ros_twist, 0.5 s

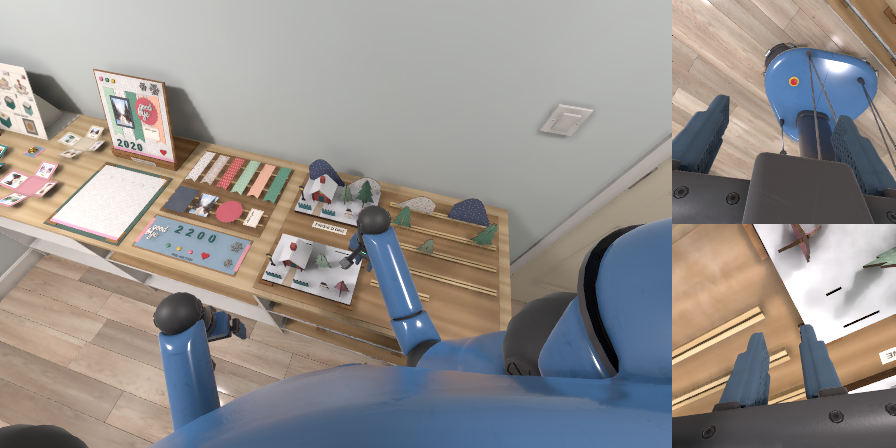R 425 -178 134, 0 1 -100, 73 68 0, 30. L 299 231 156, 0 -1 -100, 0 -100 1, 94. Base. Camera 99 -16 898, 53 -12 -84, -22 -98 0

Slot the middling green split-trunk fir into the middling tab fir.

right_twist: {linear: {x: 0.027, y: -0.144, z: 0.017}, angular: {x: 0.00, y: 0.00, z: -0.71}}
right_gripper: {position: 0.030}
left_twist: {linear: {x: 0.000, y: 0.000, z: 0.000}, angular: {x: 0.00, y: 0.00, z: 0.00}}
left_gripper: {position: 0.094}
cmd_vel: {linear: {x: 0.000, y: 0.000}, angular: {z: 0.000}}
